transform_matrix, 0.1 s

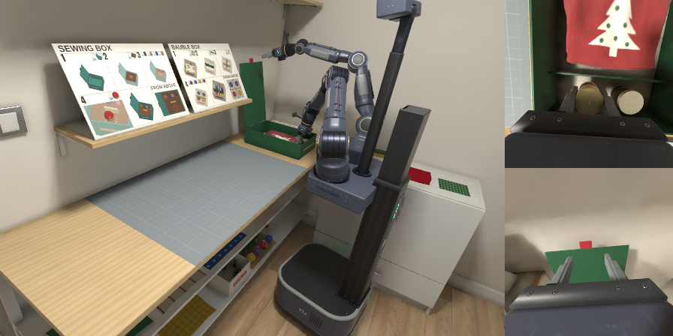R 730 -165 517, 93 13 -34, 13 -99 0, 59. L 417 -157 72, 22 3 -97, 13 -99 0, 41. Base. Camera -371 1301 684, 54 -71 -45, -76 -64 9
right matrix: 0.338 0.135 0.932 0.730 0.044 -0.991 0.127 -0.165 0.940 -0.002 -0.340 0.517; gripper: 0.059
left matrix: 0.965 0.135 0.223 0.417 0.131 -0.991 0.033 -0.157 0.225 -0.003 -0.974 0.072; gripper: 0.041
base: 0.000 0.000 0.000

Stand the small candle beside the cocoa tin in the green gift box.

left matrix: 0.965 0.135 0.224 0.418 0.131 -0.991 0.031 -0.156 0.226 -0.001 -0.974 0.058; gripper: 0.031
